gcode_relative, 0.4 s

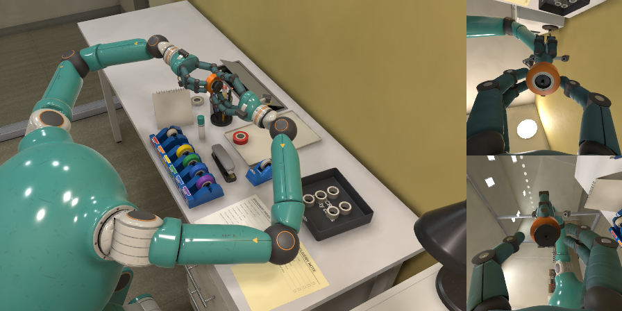R 539 7 291, -10 99 12, -4 11 -99, 63, tips 0 -40 145, 12 39 146, -12 40 146. L 535 45 293, 10 -99 -10, 99 10 -2, 44, tips 0 30 145, 12 -31 146, -12 -31 146. Base. Camera -111 -808 985, 48 56 -68, 76 -65 0

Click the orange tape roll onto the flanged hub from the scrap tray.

T1 G91 G1 X1.5 Y-12.0 Z5.0 A0.0 B0.0 C0.0 S63.1
T2 G91 G1 X0.0 Y0.0 Z0.0 A0.0 B0.0 C0.0 S29.3
